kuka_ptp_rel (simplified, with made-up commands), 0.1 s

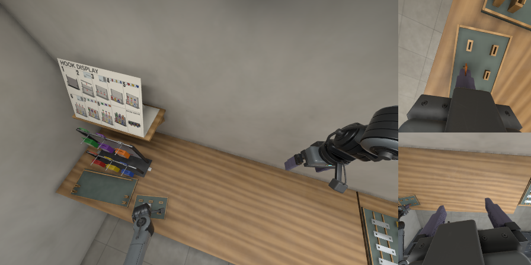R joints -34 127 24 125 -60 16 148, 391 -348 546, 0 0 -100, 0 -100 0, 94. L joints -24 -6 7 81 21 -53 62, 207 311 43, 0 17 -98, 100 -2 0, 2. Torso joints 752. Head 4 62. Camera 224 4 1066, 47 3 -88, 7 -100 0

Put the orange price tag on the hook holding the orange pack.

R: PTP_REL {A1 0.02, A2 0.03, A3 0.04, A4 -0.03, A5 -0.01, A6 0.06, A7 0.01}
L: PTP_REL {A1 -1.15, A2 0.96, A3 -1.31, A4 3.19, A5 0.75, A6 -2.41, A7 0.44}
L: GRIP(0.4)
